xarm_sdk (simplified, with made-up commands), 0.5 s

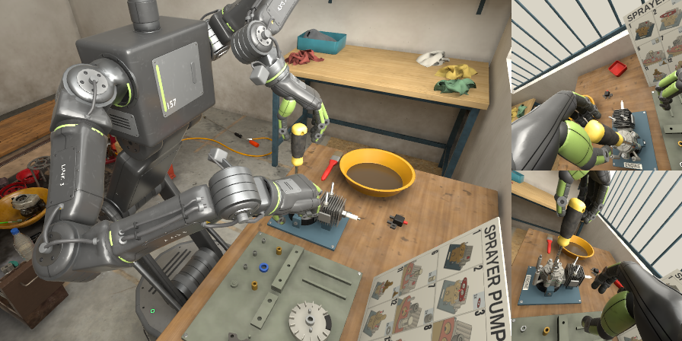R 477 -141 1013, -2 33 -95, 49 83 27, 46, tips 15 16 124, 23 77 125, 6 77 125, -10 40 66, -21 39 59. L 427 -2 1102, 0 0 -100, -90 -43 0, 46, tips 15 -16 124, 21 -78 125, 4 -78 125, -12 -77 122, -28 -80 109. Base. Camera 651 -596 1476, -40 70 -60, 87 48 -2
right.set_servo_cartesian([477.3, -141.3, 1012.8, 163.9, -10.4, 152.3])
right.set_gripper_position(405)
right.move_thumb(14.9, 16.3, 124.4)
right.move_index(23.4, 76.7, 125.3)
right.move_middle(6.0, 77.4, 125.3)
right.move_ring(-9.8, 40.2, 66.0)
right.move_little(-21.4, 38.8, 59.2)
left.set_servo_cartesian([427.3, -2.1, 1102.0, 179.8, 0.0, -64.4])
left.set_gripper_position(410)
left.move_thumb(14.8, -16.2, 124.0)
left.move_index(20.8, -77.5, 125.3)
left.move_middle(4.2, -77.6, 125.3)
left.move_ring(-12.1, -77.4, 121.5)
left.move_little(-27.9, -79.9, 109.1)
base.move(0.0, 0.0, 0.0)

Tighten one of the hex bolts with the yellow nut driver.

right.set_servo_cartesian([477.3, -141.2, 1012.5, 163.9, -10.4, 152.3])
right.move_thumb(14.9, 16.5, 124.4)
right.move_index(22.7, 76.7, 125.2)
right.move_middle(6.0, 77.4, 125.2)
right.move_ring(-9.8, 40.2, 65.8)
right.move_little(-20.9, 38.9, 58.7)
left.set_servo_cartesian([427.5, -2.0, 1102.2, 180.1, 0.6, -5.7])
left.set_gripper_position(409)
left.move_thumb(14.7, -16.3, 124.0)
left.move_index(20.9, -77.6, 125.5)
left.move_middle(4.3, -77.6, 125.5)
left.move_little(-27.9, -80.0, 109.1)
